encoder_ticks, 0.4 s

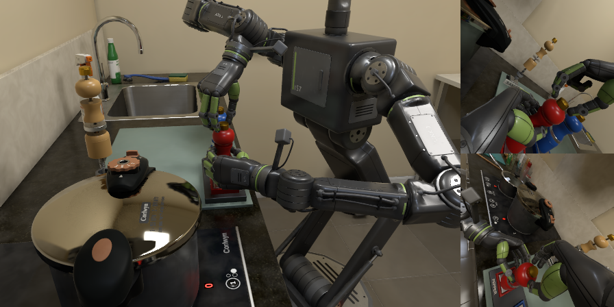R joints 114 6 -92 101 76 -78 77, 429 107 196, 1 -3 -100, 93 36 0, 31, tips 14 23 124, 24 69 125, 6 69 125, -10 40 59, -22 40 53. L joints 25 59 -36 109 140 -34 7, 431 117 127, -26 -96 -8, -97 26 -1, 27, tips 15 -24 124, 21 -66 125, 4 -66 125, -13 -70 122, -27 -64 110. Torso joints 429. Base. Camera 747 791 487, -40 -80 -44, -89 45 0
3342,2118,999,3196,2918,1161,2924,31,14,23,124,24,69,125,6,69,125,-10,40,59,-22,40,53,2328,2716,1642,3293,3645,1664,2127,27,15,-24,124,21,-66,125,4,-66,125,-13,-70,122,-27,-64,110,429,0,0,2048

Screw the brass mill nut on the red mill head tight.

3222,2203,1092,3142,3088,1323,2269,30,15,24,124,23,70,125,6,69,125,-10,41,64,-22,39,58,2325,2716,1643,3294,3648,1663,2129,12,17,-55,114,20,-46,118,4,-56,122,-12,-65,121,-30,-62,109,429,0,0,2048
